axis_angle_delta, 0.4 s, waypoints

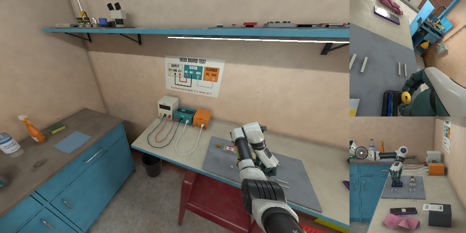R 506 -428 51, 0 0 -100, -74 -67 0, 24, tips 15 28 124, 24 66 125, 5 67 125, -10 42 56, -22 42 51. Base. Camera 86 -1 653, 82 3 -57, 4 -100 0

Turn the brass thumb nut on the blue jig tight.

position: -0.1 0.0 0.0; rotation: 0.01 0.00 1.00 41.7; gripper: 2.7; thumb: 0.0 -0.1 0.0; index: 0.0 0.1 0.0; middle: 0.1 0.1 0.0; ring: 0.0 -0.1 0.6; little: 0.0 -0.2 0.5
base: 0.0 0.0 0.0
